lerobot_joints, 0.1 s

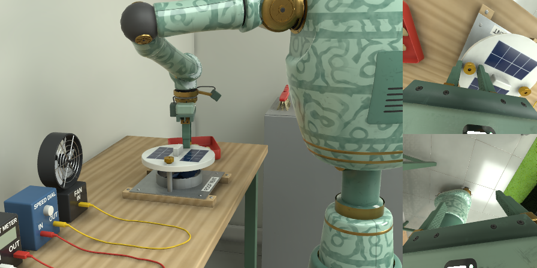R joints 7 -2 12 94 135 122 126, 372 -293 -9, 0 0 -100, 0 -100 0, 110. L joints 5 88 -39 125 86 -73 135, 263 404 114, 0 0 -100, -95 31 0, 34. Torso joints 472. Base. Camera -1179 735 545, 93 -24 -27, -25 -97 -1
{"right_j1.pos": 7.1, "right_j2.pos": -2.1, "right_j3.pos": 11.6, "right_j4.pos": 94.5, "right_j5.pos": 134.6, "right_j6.pos": 122.5, "right_j7.pos": 125.8, "right_grip.pos": 100, "left_j1.pos": 5.3, "left_j2.pos": 88.1, "left_j3.pos": -38.9, "left_j4.pos": 125.3, "left_j5.pos": 86.2, "left_j6.pos": -73.5, "left_j7.pos": 134.5, "left_grip.pos": 31, "t1.pos": 472.2, "forward.pos": 0.0, "left.pos": 0.0, "turn_left.pos": 0.0}

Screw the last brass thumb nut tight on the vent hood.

{"right_j1.pos": 7.1, "right_j2.pos": -2.1, "right_j3.pos": 11.6, "right_j4.pos": 94.5, "right_j5.pos": 134.6, "right_j6.pos": 122.5, "right_j7.pos": 125.8, "right_grip.pos": 100, "left_j1.pos": 5.3, "left_j2.pos": 88.1, "left_j3.pos": -38.9, "left_j4.pos": 125.3, "left_j5.pos": 86.3, "left_j6.pos": -73.5, "left_j7.pos": 128.1, "left_grip.pos": 31, "t1.pos": 472.2, "forward.pos": -0.1, "left.pos": 0.2, "turn_left.pos": 0.0}
